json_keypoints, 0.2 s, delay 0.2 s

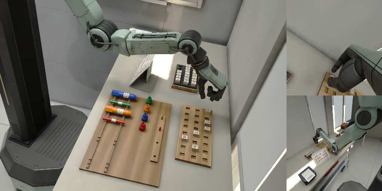R 784 30 80, 0 0 -100, 99 13 0, 6, tips 20 38 148, 21 75 149, 8 52 88, -13 48 79. Base. Camera 767 -869 805, -20 72 -67, 93 36 11
{"arm": {"points": [784.2, 29.2, 199.8, 770.9, 27.8, 79.8, 796.8, 31.3, 79.7], "thumb": [19.8, 38.3, 147.9], "index": [20.9, 75.0, 149.3], "middle": [8.2, 52.1, 88.2], "ring": [-13.4, 48.5, 78.7]}, "base": [0.0, 0.0, 0.000]}

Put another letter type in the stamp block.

{"arm": {"points": [801.7, 12.1, 171.6, 788.2, 10.0, 51.5, 816.8, 13.7, 51.7], "thumb": [19.8, 36.3, 148.9], "index": [20.9, 77.0, 150.3], "middle": [8.2, 52.1, 89.2], "ring": [-13.5, 48.5, 79.6]}, "base": [0.1, 0.0, 0.000]}
